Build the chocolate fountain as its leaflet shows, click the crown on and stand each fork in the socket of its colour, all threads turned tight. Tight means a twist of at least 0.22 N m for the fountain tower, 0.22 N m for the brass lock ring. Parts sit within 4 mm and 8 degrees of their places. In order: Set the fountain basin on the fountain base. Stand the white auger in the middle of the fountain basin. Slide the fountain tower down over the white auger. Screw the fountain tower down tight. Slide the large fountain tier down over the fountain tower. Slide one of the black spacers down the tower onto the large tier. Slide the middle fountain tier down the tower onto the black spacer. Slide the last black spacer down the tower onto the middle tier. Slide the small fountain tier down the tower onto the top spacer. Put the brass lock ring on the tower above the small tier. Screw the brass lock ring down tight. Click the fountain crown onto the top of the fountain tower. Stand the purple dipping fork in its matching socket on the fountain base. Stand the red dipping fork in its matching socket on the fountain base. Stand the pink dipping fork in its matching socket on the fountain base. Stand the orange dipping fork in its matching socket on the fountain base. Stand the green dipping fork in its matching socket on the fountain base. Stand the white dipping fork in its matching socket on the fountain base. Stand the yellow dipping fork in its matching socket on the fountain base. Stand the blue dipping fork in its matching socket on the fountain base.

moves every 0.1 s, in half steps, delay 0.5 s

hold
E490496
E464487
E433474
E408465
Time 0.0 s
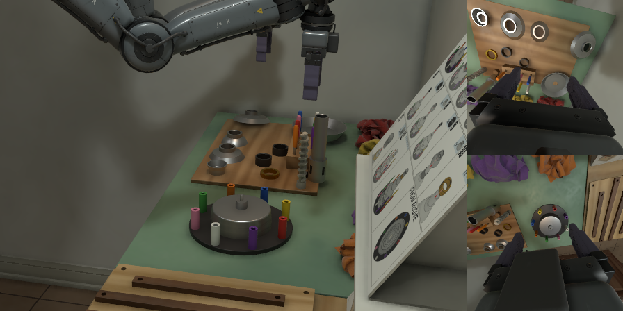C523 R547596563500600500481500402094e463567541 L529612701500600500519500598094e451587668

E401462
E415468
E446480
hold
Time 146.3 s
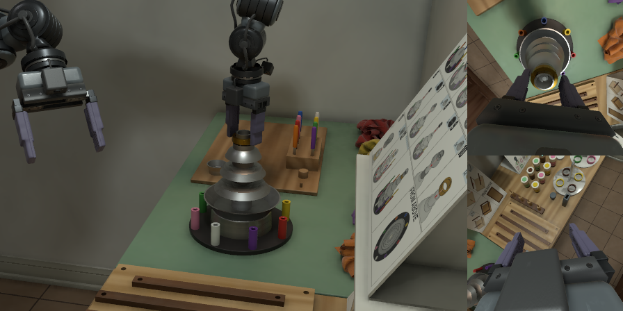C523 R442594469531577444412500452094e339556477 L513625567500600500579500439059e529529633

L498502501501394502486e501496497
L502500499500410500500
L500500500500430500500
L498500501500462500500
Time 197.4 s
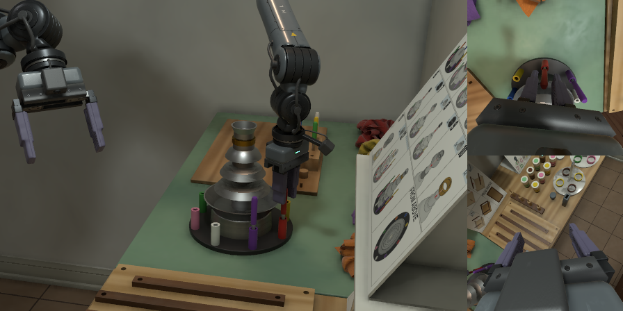C523 R442594469531577444412500452094e339556477 L535654553500600501434501425029e520542611

L503444505
L501442515501502502500
L506440541501506502500
L514440571500510500500e531452578
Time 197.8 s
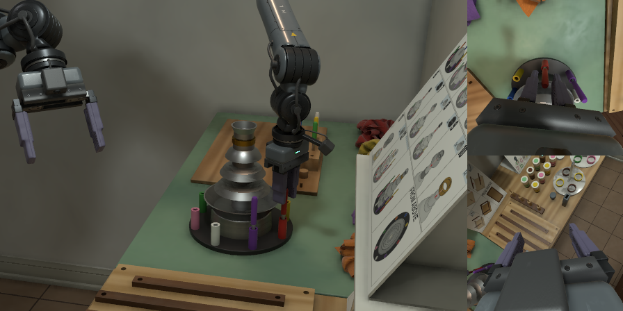C523 R442594469531577444412500452094e339556477 L535654553500600501434501425029e520542611

L518450598500512500500
L517460611499514503500
L518472618501516502500
L520480621501516502500
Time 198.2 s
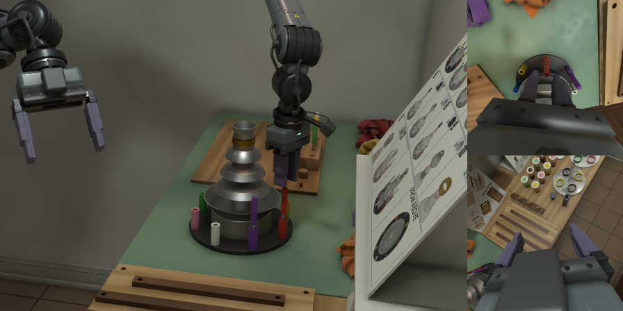C523 R442594469531577444412500452094e339556477 L536641556500600500433500425029e526533620

L520488621501518502500
L520492621500518500500
L520498621500518500500
L521504623500518500500e469480588
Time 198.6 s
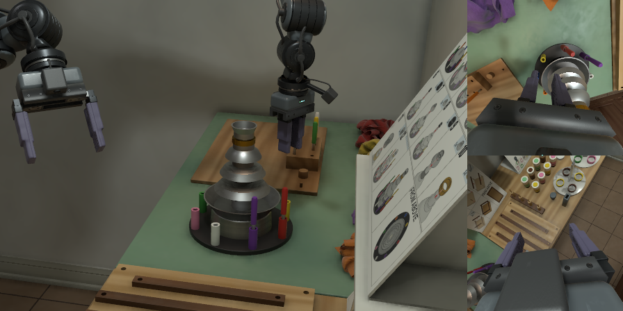C523 R442594469531577444412500452094e339555477 L540630578500600500426500432029e530524644

L520508621500518500500
L520512621500518500500
L520518621501518502500
L520520621500516500500
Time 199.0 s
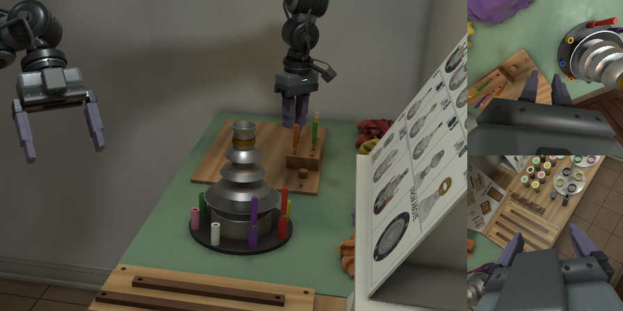C523 R442594469531577444412500452094e339555477 L544628606500600500418500443029e525519668

L519524619500514500500
L518528618500512500500
L518528604500510500500
L516526590500506500500
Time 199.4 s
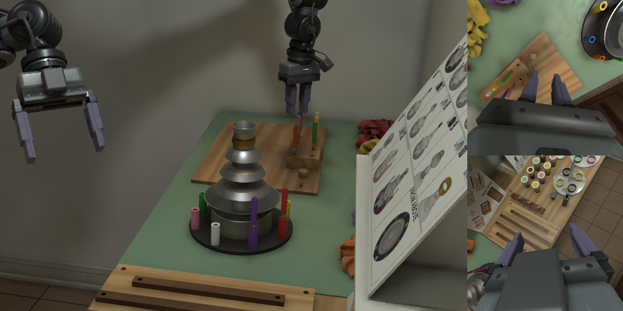C523 R442594469531577444412500452094e339555477 L549630633500600500410500456029e516517685

L511522566
L506516541
L505508520
hold
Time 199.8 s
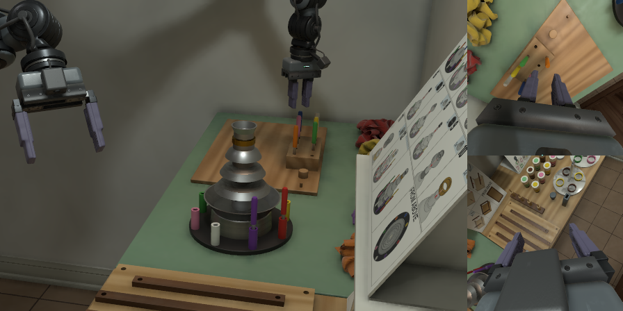C523 R442594469531577444412500452094e339555477 L552635657500600500407500464029e510516693

hold
hold
hold
L499518498500502500500
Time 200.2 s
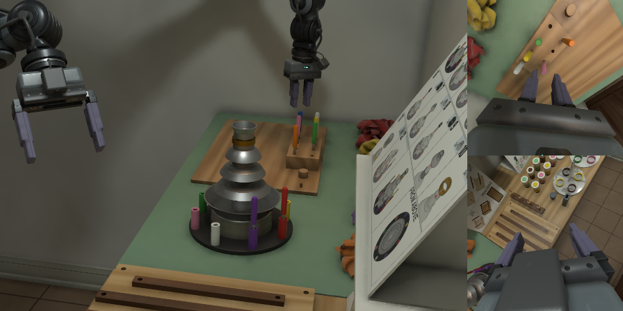C523 R442594469531577444412500452094e339555477 L555640672499600500406499467029e508518695

L497538499e518508478
L496550497e522516472
L502550499e517526474
L498544501
L498530501
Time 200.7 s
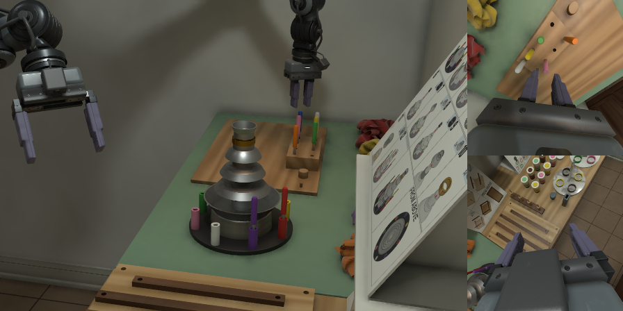C523 R442594469531577444412500452094e339555477 L555640673500600500406500467029e508518695

L500514500
hold
hold
L501500497500500500471
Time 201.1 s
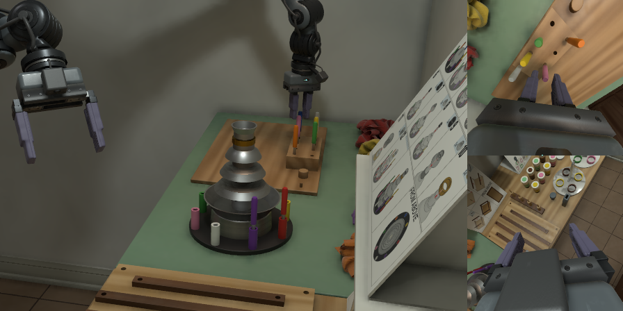C523 R442594469531577443412500452094e339555477 L555651673499600500405499468029e512523689

hold
L500500500
hold
hold
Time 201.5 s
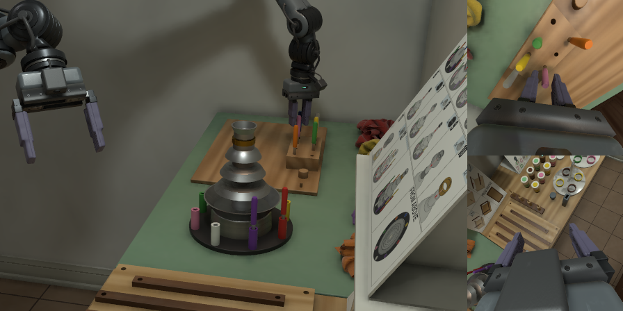C523 R442594469531577444412500452094e339555477 L555654673499600500405499468029e513524688

hold
hold
hold
hold
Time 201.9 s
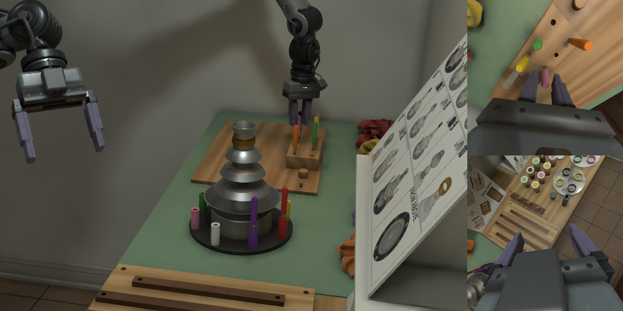C523 R442594469531577444412500452094e339555477 L555654672499600500405499468020e513524688

hold
L500480500
L500458500
L503448501
L499448498
L491458491
L479472479
